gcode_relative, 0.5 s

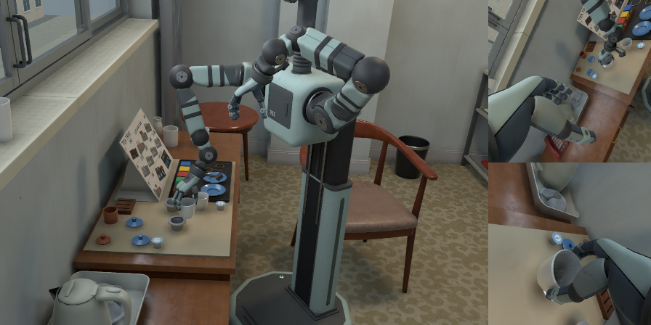R 393 -170 748, 0 0 -100, 99 12 0, 57, tips 13 5 105, 20 74 106, 5 74 105, -8 34 49. L 333 158 1201, -12 13 -98, -64 75 17, 70, tips 13 2 105, 17 -81 105, 3 -81 105, -11 -81 102. Base. Camera 1013 1326 1678, -45 -79 -42, -88 48 4

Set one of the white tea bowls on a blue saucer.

T1 G91 G1 X-75.8 Y-86.1 Z19.9 A-0.4 B0.4 C10.9 S42.3
T1 M100 (index) -0.8 -1.3 -0.2
T1 M100 (ring) 0.0 1.9 -2.3
T2 G91 G1 X0.0 Y-1.0 Z0.1 A0.0 B0.0 C0.0 S70.6
